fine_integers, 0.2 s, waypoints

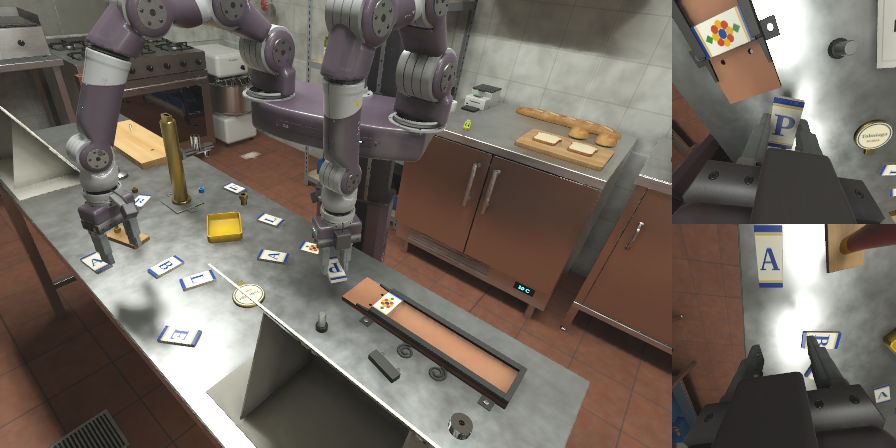R 465 -333 89, -1 1 -100, -100 6 1, 60. L 300 99 75, -1 0 -100, 65 -76 -1, 36. Base. Camera 943 322 639, -79 -27 -55, -37 93 6
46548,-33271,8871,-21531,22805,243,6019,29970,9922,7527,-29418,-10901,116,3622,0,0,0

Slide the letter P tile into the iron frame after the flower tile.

46412,-39383,7641,-20292,24043,232,6019,29244,11526,7478,-30982,-4831,111,3015,-20,3,0
